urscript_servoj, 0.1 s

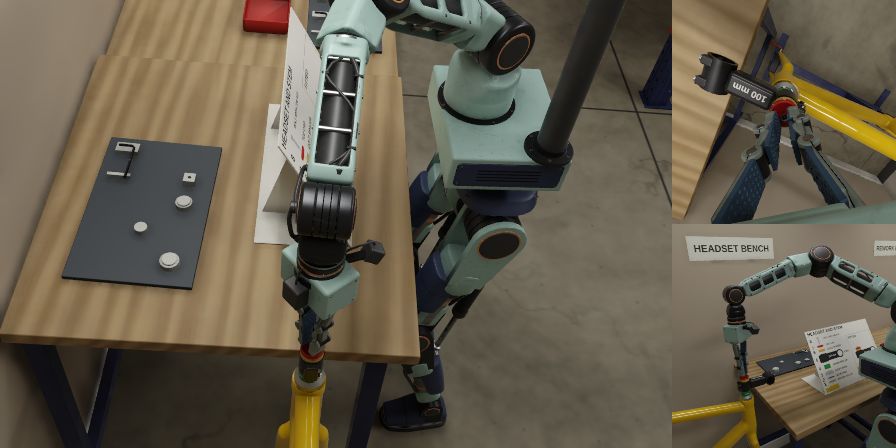R joints -29 56 52 74 -44 70 -135, 355 509 199, 0 1 -100, -62 79 0, 12. Torso joints 436. Base. Camera 427 1128 1167, -9 -65 -75, -100 5 8
servoj([-0.5083, 0.9810, 0.9106, 1.2899, -0.7735, 1.2232, -2.3582])
rq_move(233)
set_torso([0.436])
set_base([0.000, 0.000, 0.0000])

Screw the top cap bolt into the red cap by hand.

servoj([-0.5079, 0.9807, 0.9100, 1.2904, -0.7732, 1.2232, -2.3564])
rq_move(255)
